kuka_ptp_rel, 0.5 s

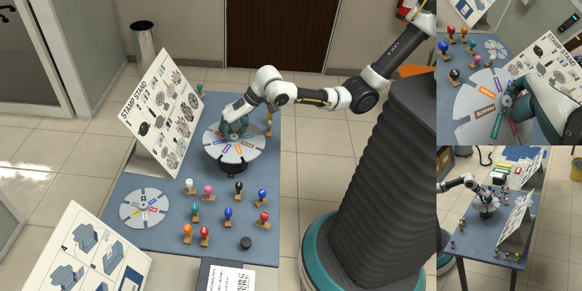R joints 24 3 86 -1 -72 4, 576 -258 133, 2 -1 -100, 100 -8 2, 20, tips 15 29 124, 24 66 125, 5 62 125, -10 43 56, -22 41 51. Torso joints 445. Base. Camera 855 491 888, -20 -68 -71, -95 30 -1

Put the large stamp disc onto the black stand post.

PTP_REL {A1 -0.57, A2 -0.14, A3 -1.48, A4 -0.15, A5 2.05, A6 0.07}
GRIP(4.9)
